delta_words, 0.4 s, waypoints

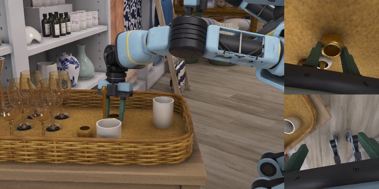R 191 173 1270, 0 100 0, 43 0 90, 110. L -90 440 1064, -5 98 -20, 96 0 -26, 40. Camera 483, 0 32 95, 100 -1 0

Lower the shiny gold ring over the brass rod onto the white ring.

R right 0 L right 30 up 3 away 41 ccw 3 close 4
